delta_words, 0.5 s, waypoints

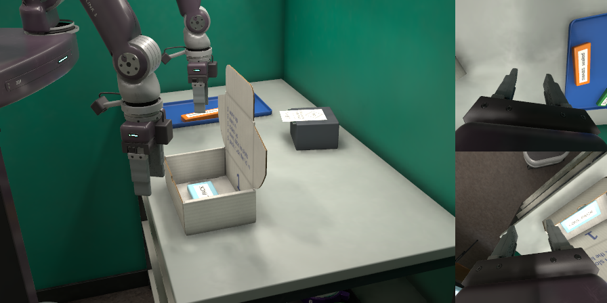R -157 444 827, -1 100 0, 22 0 98, 60. L -87 480 1310, 0 100 -1, 8 1 100, 55. Base. Camera 585, -2 43 90, 100 4 0

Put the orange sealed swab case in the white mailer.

R away 1 L left 7 down 21 away 155 tipaway 1 ccw 30 B500500500
